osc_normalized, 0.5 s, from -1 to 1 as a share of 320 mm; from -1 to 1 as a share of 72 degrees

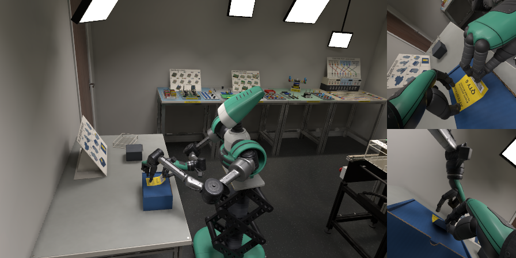R 476 75 977, 74 1 -67, 67 3 74, 0, tips 15 39 124, 24 50 125, 6 51 125, -10 43 56, -22 41 51. L 560 82 974, 16 1 -99, -10 100 -1, 42, tips 15 -18 124, 24 -75 125, 6 -75 125, -10 -40 66, -22 -39 60. Base. Camera 604 1397 1845, -19 -90 -40, -98 17 7

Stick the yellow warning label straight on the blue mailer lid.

[-0.002, 0.001, -0.023, 0.001, 0.029, 0.000, 1.00, 0.000, 0.000, 0.000, 0.000, 0.000, 0.000, 0.000, 0.000, 0.000, 0.000, 0.000, 0.000, 0.000, 0.000, 0.000, 0.002, -0.006, -0.074, 0.000, 0.000, 0.000, 0.12, 0.000, 0.000, 0.000, 0.000, 0.000, 0.000, 0.000, 0.000, 0.000, 0.000, 0.000, 0.000, 0.000, 0.000, 0.000, 0.000, 0.000, 0.000]
